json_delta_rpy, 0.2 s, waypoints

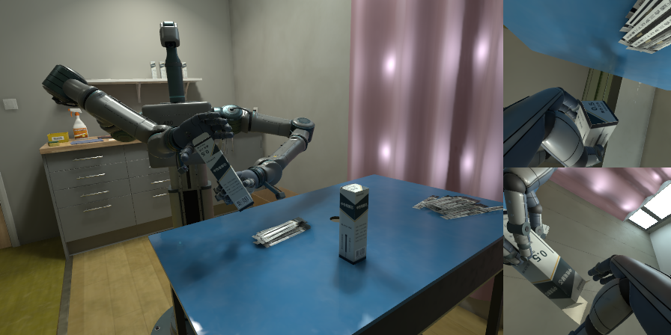R 606 95 267, 99 10 -11, -4 91 41, 93, tips 15 -10 122, 21 104 119, 4 105 123, -12 106 119, -29 100 99. L 589 150 147, 91 -19 37, -1 88 47, 38, tips 16 -18 123, 21 -71 123, 4 -70 123, -12 -70 120, -28 -68 108. Camera 1237 88 357, -96 16 -23, 18 98 -6

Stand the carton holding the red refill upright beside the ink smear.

{"right": {"position": {"x": -18.6, "y": 14.1, "z": -27.5}, "rotation": {"roll": 1.4, "pitch": 2.1, "yaw": -0.5}, "grip": 0.86, "thumb": {"thumb_x": 0.0, "thumb_y": 12.0, "thumb_z": 0.0}, "index": {"index_x": 0.0, "index_y": -11.0, "index_z": 3.0}, "middle": {"middle_x": 0.0, "middle_y": -12.0, "middle_z": 0.0}, "ring": {"ring_x": 0.0, "ring_y": -13.0, "ring_z": 0.0}, "little": {"little_x": 1.0, "little_y": -7.0, "little_z": 4.0}}, "left": {"position": {"x": -0.2, "y": 0.2, "z": 0.2}, "grip": 0.25, "thumb": {"thumb_x": -0.1, "thumb_y": -9.2, "thumb_z": -2.0}, "index": {"index_x": -0.1, "index_y": 3.4, "index_z": -0.6}, "middle": {"middle_x": 0.2, "middle_y": 3.0, "middle_z": -1.2}, "ring": {"ring_x": -0.4, "ring_y": 2.3, "ring_z": -0.9}, "little": {"little_x": -0.1, "little_y": -0.4, "little_z": 0.0}}}
